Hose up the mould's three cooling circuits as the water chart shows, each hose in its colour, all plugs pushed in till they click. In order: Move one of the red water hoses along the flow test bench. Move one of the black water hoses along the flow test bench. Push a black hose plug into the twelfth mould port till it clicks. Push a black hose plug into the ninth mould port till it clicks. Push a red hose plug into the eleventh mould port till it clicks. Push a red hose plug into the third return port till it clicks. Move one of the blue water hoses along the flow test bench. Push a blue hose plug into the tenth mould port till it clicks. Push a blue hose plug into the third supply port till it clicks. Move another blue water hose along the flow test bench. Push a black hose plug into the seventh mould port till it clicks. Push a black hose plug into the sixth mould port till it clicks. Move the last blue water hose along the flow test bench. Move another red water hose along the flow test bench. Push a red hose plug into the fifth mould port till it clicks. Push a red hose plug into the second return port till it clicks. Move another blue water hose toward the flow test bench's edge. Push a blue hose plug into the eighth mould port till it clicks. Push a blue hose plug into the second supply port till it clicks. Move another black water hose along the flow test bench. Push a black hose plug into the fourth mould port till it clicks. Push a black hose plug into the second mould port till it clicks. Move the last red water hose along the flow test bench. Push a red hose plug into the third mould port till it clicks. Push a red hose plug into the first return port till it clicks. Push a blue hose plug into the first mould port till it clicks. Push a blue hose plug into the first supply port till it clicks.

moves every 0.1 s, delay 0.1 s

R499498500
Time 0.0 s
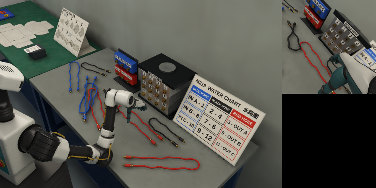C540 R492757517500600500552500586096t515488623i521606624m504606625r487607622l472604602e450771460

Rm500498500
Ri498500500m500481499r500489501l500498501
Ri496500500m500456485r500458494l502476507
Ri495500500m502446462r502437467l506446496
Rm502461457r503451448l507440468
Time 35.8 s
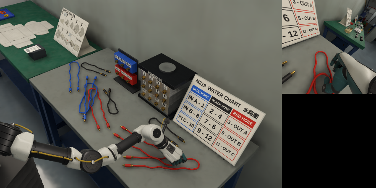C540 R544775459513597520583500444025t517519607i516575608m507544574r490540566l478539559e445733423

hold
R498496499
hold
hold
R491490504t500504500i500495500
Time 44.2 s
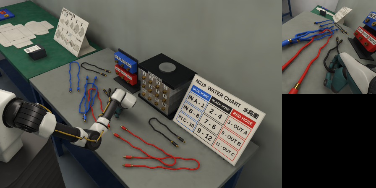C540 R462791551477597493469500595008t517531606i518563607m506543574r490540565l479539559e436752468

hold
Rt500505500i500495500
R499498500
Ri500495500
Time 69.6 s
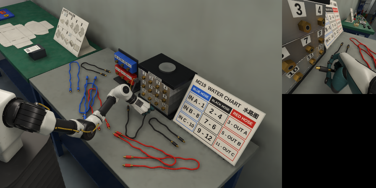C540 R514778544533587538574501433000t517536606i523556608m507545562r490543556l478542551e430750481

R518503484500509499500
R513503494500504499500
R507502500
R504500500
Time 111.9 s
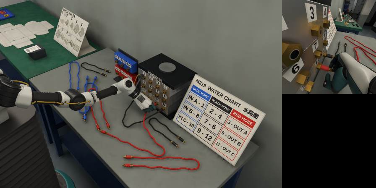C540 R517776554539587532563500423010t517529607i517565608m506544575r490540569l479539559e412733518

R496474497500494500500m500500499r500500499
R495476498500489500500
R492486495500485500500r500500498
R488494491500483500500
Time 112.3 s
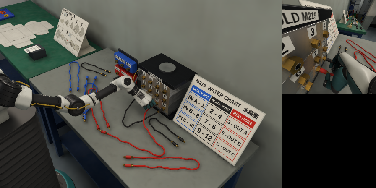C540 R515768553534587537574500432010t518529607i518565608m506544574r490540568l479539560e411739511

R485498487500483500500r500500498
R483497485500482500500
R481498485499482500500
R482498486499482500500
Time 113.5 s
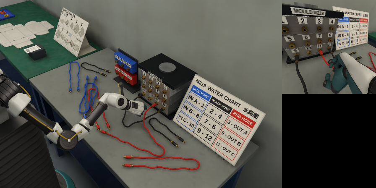C540 R495768537498588548600499505010t518529607i518565608m506544574r490540567l479539560e411746460

R484498487500482501500
R485498488500482500500
R486498489500482500500
R486498489500482500500
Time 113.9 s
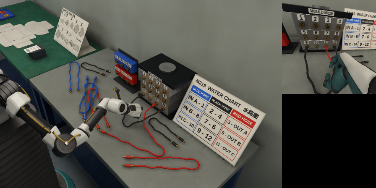C540 R488768532485588546595500531010t518529607i518565608m506544574r490540567l479539560e414734444

R486498489500481500500
R487498489500482500500
R488498490500482500500
R486498490500482500500
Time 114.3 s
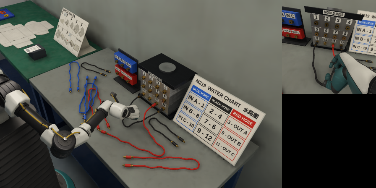C540 R482768527474588540584500555010t518529607i518565608m506544574r490540567l479539560e418720436

R485498489500482500500
R485498489500483500500
R485499489499483500500
R484499489499482500500
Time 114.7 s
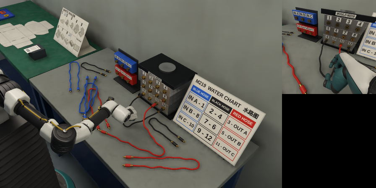C540 R476769522465588532567500574010t518529607i518565608m506544574r490540567l479539560e421709433

R484498489500482500500
R484498489500482500500
R483499488500481500500
R482500488500481500500
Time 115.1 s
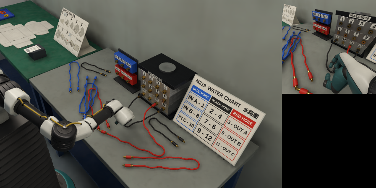C540 R469769517458588522545500589010t518529607i518565608m506544574r490540567l479539560e422706434

R482502487500482500500
R483504488500483500500
R485506489499485500500
R487509491499488500500
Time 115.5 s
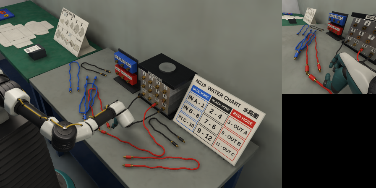C540 R463771512455588511522500598010t518529607i518565608m506544574r490540567l479539560e421708434

R491512494500493500500
R494511497500497500500
R496507498
hold
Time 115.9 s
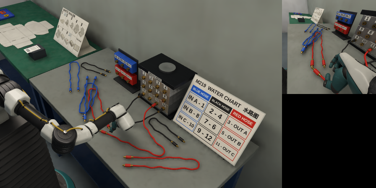C540 R460776510454588507515500599010t518529607i518565608m506544574r490540567l479539560e420713435

R498500500
hold
hold
R499498500
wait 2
R491506500501500500500
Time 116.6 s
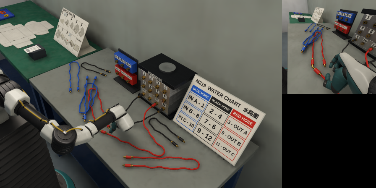C540 R460776510454588507516500599010t518529607i518565608m506544574r490540567l479539560e420713435

R484514501502499500500
R481519501504499499500
R483519501506500499500
R488518501505500499500
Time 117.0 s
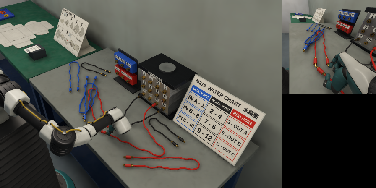C540 R455783510454588511515496599010t518529607i518565608m506544574r490540567l479539560e418713432

R493517502503500500500
R497513502
R499508501
hold
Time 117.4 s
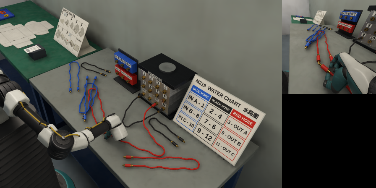C540 R452790511454588515515491599010t518529607i518565608m506544574r490540567l479539560e416720433

R499500500
hold
hold
Rt500504500i501495500
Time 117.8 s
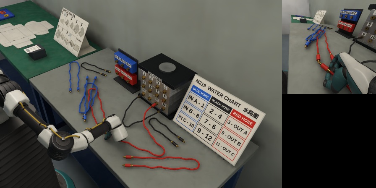C540 R452790511454588514515492599009t518530606i518565608m506544574r490540567l479539560e416720433

hold
Ri500495500
Rt499502500i500495500
Rt499500500i500497499
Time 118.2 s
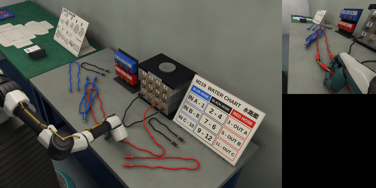C540 R452790511454588514515492599004t518533606i518560608m506544574r490540567l479539560e416721433

Rt500507497i502492495m500500498r500501498l500501498
Rt501513493i503487491m500500497r500500497l501500497
Rt501510495i502489494m500500497l501500497
Rt500506498i501493497m500500497r500500497l501500497
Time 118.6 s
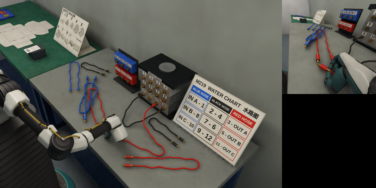C540 R452790511454588514515492599000t518536605i519557606m506544571r490540564l479539558e416721433

Rm500500497r500500497
Rt500507497i501492496m500500497r500500497l500500498
Rm500500497r500500497l500500498
hold
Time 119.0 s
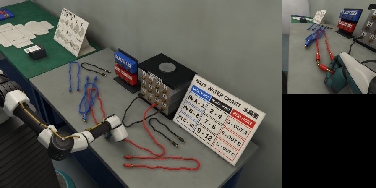C540 R452790511454588514515492599000t518536605i519557607m506544567r490540560l479539554e416721433

Rt501507497m500500497r500501497l500501498
R500493502
R502484504
R506478509500504500500m500501498r500501498l500501499
R511477514500510500500
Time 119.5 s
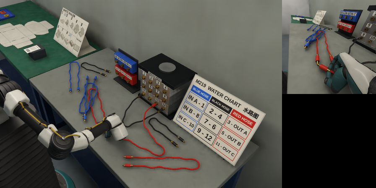C540 R453787512455588514515492598000t518536606i518557607m506544564r490540558l478540552e417717433

R514481518500515500500
R515486519499517500500r500502499l500501499
R515490520499518500500t501508496i502491496
R515493519500518500500
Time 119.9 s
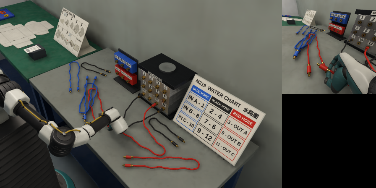C540 R460780519458588523536493593000t518536606i519557607m506545563r490542556l478542551e418714433

R514495518500518501500
R513495518500518501500
R512496517500517500500t501509496i501491495
R511496517500516500500
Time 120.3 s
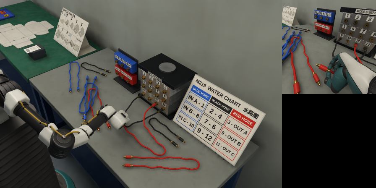C540 R466778527464587533559494581000t518536606i520556608m506545563r490543556l478542551e416721434

R511496517500516500500t501511495i501489494
R511496517500517500500t501510495
R511496518500518500500t501509496i502491495
R512495519500518500500t501511495i502489494
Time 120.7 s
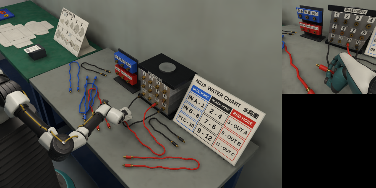C540 R472777534472587540576494565000t518536606i519556608m506545563r490543556l478542551e412733440

R513495521500519500500t502513493i503487492
R513495522500518500500t502515492i503486491
R513494524500518500500t502517491i503484490
R514493526500518501500t502518489i504483488
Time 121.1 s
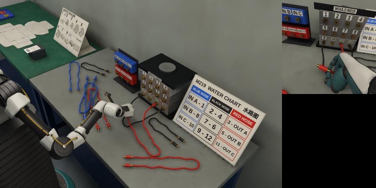C540 R478776543483587546590495543000t518536606i519556608m506545563r490543556l478542551e407747455

R514492528500516501500
R514492529499512500500
R510493523499507499500
R504496512
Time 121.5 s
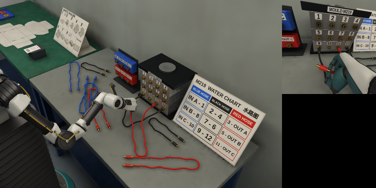C540 R485773555492587549597496523000t518536606i519556608m506545563r490543556l478542551e405754475

Rt502516491i503484490
R499498499t501512494i502488493m500501499
Rt501508496i502491495r499501499
hold
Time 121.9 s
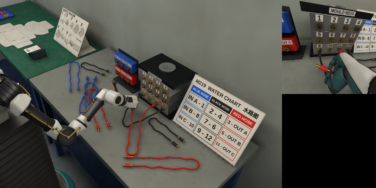C540 R486773556493587549597496522000t518536606i521556608m506545562r490543556l478542551e405754477

Ri499491495 B503508508
Rm500500501 B508522523
B512535537
Rt502510495i502490494r500500501 B514541542
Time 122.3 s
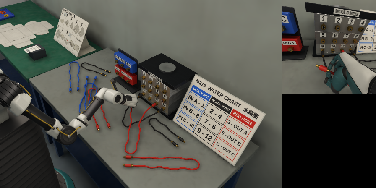C540 R481773567490587549596496526000t517535606i519556608m506546562r489544555l478542551e402754489

Rt501509496i502491495 B513539539
B509527527
Rt501510495
Rt501512494i501489493
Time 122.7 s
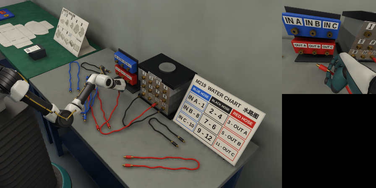C540 R463772599487587547593495536000t517535606i519556608m506546563r490543556l478542551e396754506

R504500493i502488493
Rt501509496i499491495r500500499
R496497505500500500500
hold
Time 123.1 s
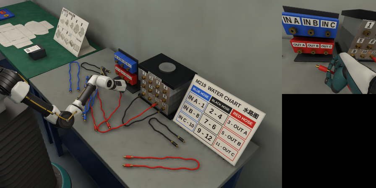C540 R466773595486587548593496535000t516536606i519556608m506546563r490543556l478542551e396754506

Rt502509495
hold
hold
hold
